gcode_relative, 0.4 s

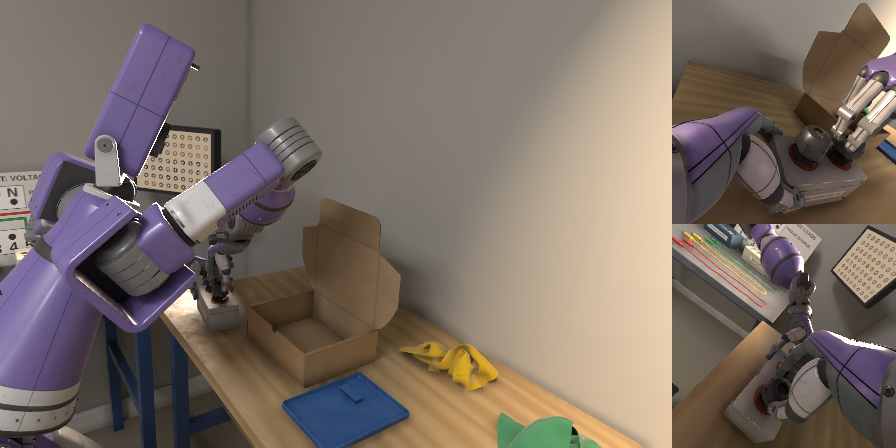R 347 81 111, 0 0 -100, 0 100 0, 34, tips 15 21 125, 25 69 126, 6 71 125, -10 42 56. L 365 168 46, -17 -82 -54, -98 21 0, 70, tips 15 -5 125, 23 -90 126, 6 -90 125, -10 -43 55. Base. Camera -155 -968 626, 61 74 -29, 78 -62 6

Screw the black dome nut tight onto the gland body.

T1 G91 G1 X0.6 Y0.6 Z-0.6 A0.2 B0.1 C-0.2 S40.5
T1 M100 (thumb) -0.1 -3.1 0.1
T1 M100 (index) 0.3 3.6 0.2
T1 M100 (middle) -0.1 1.5 0.1
T2 G91 G1 X0.0 Y0.0 Z0.0 A0.0 B0.0 C0.0 S55.6
T2 M100 (index) 0.9 -0.3 0.1
